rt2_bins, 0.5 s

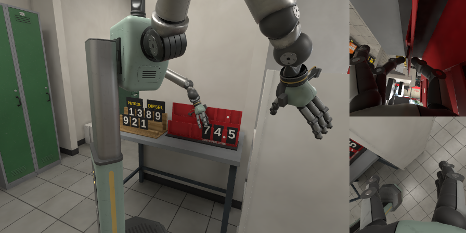R 354 -563 382, 58 8 -81, 0 -100 -10, 126, tips 0 -75 145, 23 74 147, 0 74 147, -23 74 147. L 582 95 131, 23 -51 -83, 84 53 -10, 13, tips 0 17 144, 23 -84 142, 0 -14 146, -23 -86 141. Base. Camera -238 -831 529, 49 82 -28, 86 -50 4

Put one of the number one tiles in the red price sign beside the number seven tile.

0 128 128 128 128 128 128 0 128 128 128 128 128 128 128 128 128 128 128 128 124 133 147 128 128 128 218 128 126 129 128 121 123 128 128 128 128 121 123 128 128 128
